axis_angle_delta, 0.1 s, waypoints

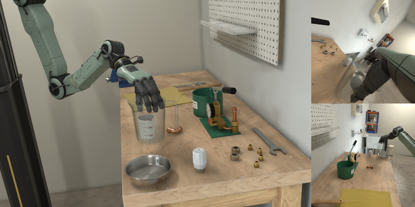R 497 -398 192, 14 -26 -95, 43 -85 30, 115, tips 19 -12 148, 27 130 147, 5 122 151, -16 120 145. Camera 439 -1444 564, 7 94 -33, 99 -11 -9

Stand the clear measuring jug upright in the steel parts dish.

position: -2.0 -9.9 0.1; rotation: -0.05 0.05 1.00 2.5; gripper: 10.5; thumb: 0.2 2.3 0.4; index: -0.1 -2.1 0.6; middle: 0.0 -0.8 0.0; ring: 0.0 0.0 0.0
